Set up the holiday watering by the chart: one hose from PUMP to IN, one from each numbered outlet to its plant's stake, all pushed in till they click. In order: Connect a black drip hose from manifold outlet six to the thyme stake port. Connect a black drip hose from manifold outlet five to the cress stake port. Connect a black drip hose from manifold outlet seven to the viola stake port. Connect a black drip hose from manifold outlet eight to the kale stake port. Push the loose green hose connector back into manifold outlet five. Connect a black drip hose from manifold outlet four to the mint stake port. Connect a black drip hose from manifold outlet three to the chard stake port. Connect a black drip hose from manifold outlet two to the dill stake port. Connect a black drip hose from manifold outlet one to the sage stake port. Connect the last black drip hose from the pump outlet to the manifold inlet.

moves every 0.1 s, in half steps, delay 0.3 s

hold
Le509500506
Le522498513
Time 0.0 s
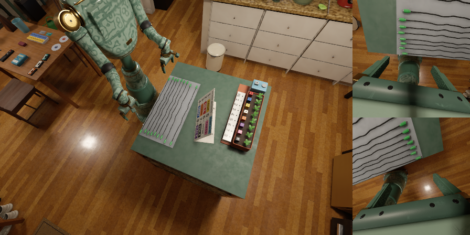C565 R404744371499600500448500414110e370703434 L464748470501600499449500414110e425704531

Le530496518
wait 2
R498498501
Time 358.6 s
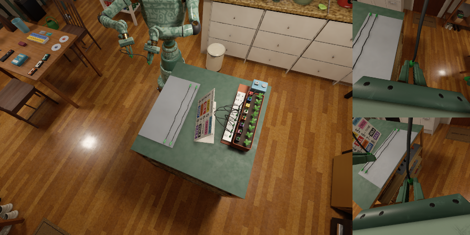C565 R385738497515570431402501479013e326714583 L424738477466570437412500548012e515705521

B480541419
B480541420
B480539423
B481537428
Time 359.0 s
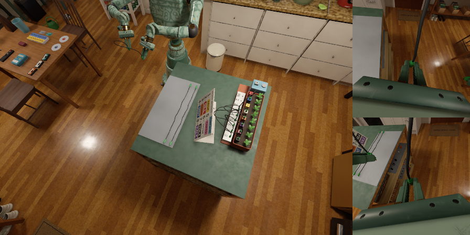C565 R377738521499570429400501502013e339714616 L411738491453570447425500567012e510705514

B483533434
B485529442
B487525451
B489520461
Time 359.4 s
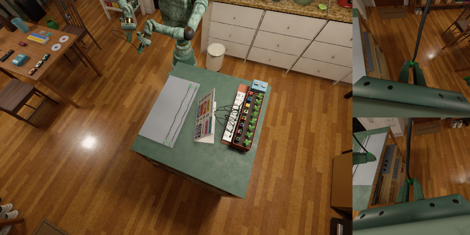C565 R375738544484570431403501524013e360714646 L402738508442570458442500581012e503705508

B492514472
B496508484
B499504495
B500505503
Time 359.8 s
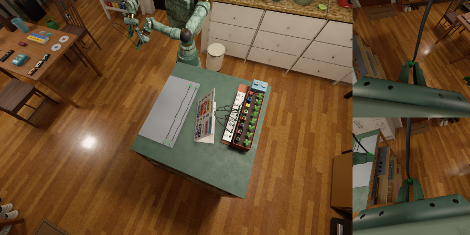C565 R376738558474570434407501537013e377714663 L398738518437570467453500588012e497705505

B500510510
B499517517
R506496498501500502500 B499524523
B499530528
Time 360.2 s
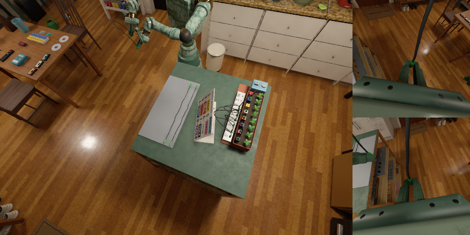C565 R377739558474570434407501538013e380714665 L398738518437570467454500589012e497705503

B498536533
R502500499 B498541538
B498546542
B497551546
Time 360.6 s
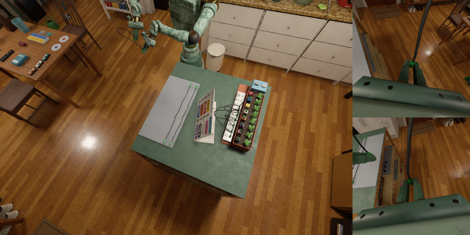C565 R390738541478570432405500531013e385714650 L414738503439570463448500585012e512705497

B496555550
B496558553
B496560556
B495562558
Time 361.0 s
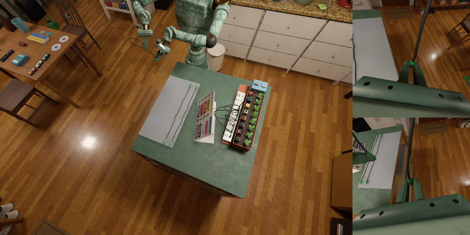C565 R416738514487570430402500519013e396714623 L445738479444570456438500578012e541705486

B495564559
B495565559
B496565559
B496564559
